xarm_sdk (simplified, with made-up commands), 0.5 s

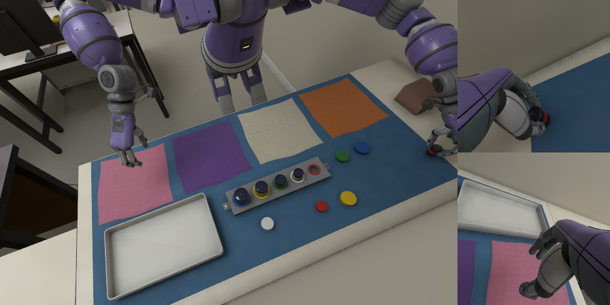R 329 -485 138, 0 1 -100, 84 -54 0, 50, tips 15 14 125, 24 79 126, 6 79 126, -10 40 66. L 647 399 40, 0 0 -100, -97 -23 0, 20, tips 15 -27 124, 24 -63 125, 6 -62 126, -10 -41 57. Base. Camera 773 -317 674, -52 13 -84, 37 93 -9
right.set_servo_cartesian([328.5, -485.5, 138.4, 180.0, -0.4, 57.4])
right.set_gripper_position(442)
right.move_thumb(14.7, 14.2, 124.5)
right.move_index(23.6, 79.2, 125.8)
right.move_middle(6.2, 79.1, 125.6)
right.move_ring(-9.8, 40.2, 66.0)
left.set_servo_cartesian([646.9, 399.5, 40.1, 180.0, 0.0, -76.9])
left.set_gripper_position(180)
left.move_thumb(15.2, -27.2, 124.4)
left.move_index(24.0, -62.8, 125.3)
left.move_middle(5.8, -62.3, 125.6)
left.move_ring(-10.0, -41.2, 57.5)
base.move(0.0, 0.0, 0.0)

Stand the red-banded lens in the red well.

right.set_servo_cartesian([328.7, -485.4, 138.4, 180.0, -0.4, 57.4])
right.set_gripper_position(445)
right.move_thumb(14.8, 14.2, 124.5)
right.move_index(23.5, 79.2, 125.8)
right.move_ring(-9.9, 40.6, 65.7)
left.set_servo_cartesian([642.3, 378.7, 96.3, 180.0, 0.0, -80.3])
left.set_gripper_position(47)
left.move_thumb(15.1, -43.2, 120.4)
left.move_index(22.2, -54.7, 123.3)
left.move_middle(5.8, -53.3, 121.6)
left.move_ring(-10.0, -42.4, 56.0)
base.move(-0.2, 0.2, 0.0)
